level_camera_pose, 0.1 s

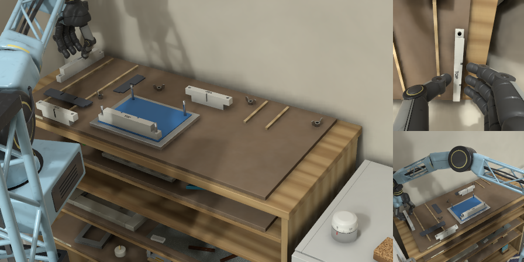R -453 929 1978, -4 100 2, -82 -4 57, 29, tips 0 -27 176, 30 25 178, 0 25 178, -30 25 178. Camera 1010, -3 54 84, 100 6 0
R387732744496600502418496557029t500500500i500500500m500500500r500500500

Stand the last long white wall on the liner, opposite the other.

R387737744496600502418496557029
